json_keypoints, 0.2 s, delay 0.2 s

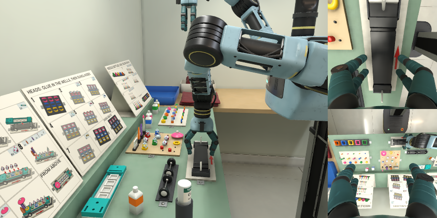R 412 -237 498, 0 0 -100, 0 100 0, 112, tips 19 -66 131, 19 66 131, -19 66 131, -19 -66 131. L 346 -18 49, 0 0 -100, -100 -2 0, 65, tips 19 40 131, 19 -40 131, -19 -40 131, -19 40 131. Base. Camera 345 814 450, 16 -95 -28, -99 -16 -1
{"right": {"points": [412.3, -237.1, 617.9, 412.1, -302.6, 497.8, 412.0, -170.9, 498.1], "thumb": [18.6, -65.8, 131.2], "index": [18.6, 65.7, 131.2], "middle": [-18.6, 65.7, 131.2], "ring": [-18.6, -65.7, 131.2]}, "left": {"points": [345.4, -18.3, 169.2, 303.4, -19.2, 49.0, 388.0, -17.6, 49.3], "thumb": [18.9, 40.4, 130.9], "index": [18.6, -40.4, 131.0], "middle": [-18.6, -40.3, 131.1], "ring": [-18.6, 40.2, 131.2]}, "base": [0.0, 0.0, 0.000]}

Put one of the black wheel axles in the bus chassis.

{"right": {"points": [411.8, -236.8, 618.1, 411.6, -302.5, 498.1, 411.6, -170.8, 498.2]}, "left": {"points": [360.7, -1.5, 202.3, 307.1, -16.8, 82.5, 415.4, 5.4, 82.3], "thumb": [18.9, 53.4, 130.9], "index": [18.6, -53.4, 131.0], "middle": [-18.6, -53.3, 131.1], "ring": [-18.6, 53.2, 131.2]}, "base": [0.0, 0.1, 0.000]}
